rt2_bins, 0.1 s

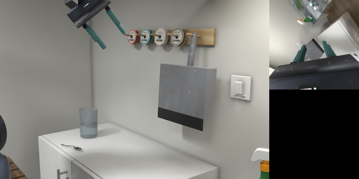R 487 -209 494, 55 -25 -80, -65 47 -60, 56. Camera 22 -975 501, 57 81 -17, 82 -58 -1

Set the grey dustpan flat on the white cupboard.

0 134 130 127 120 127 140 125
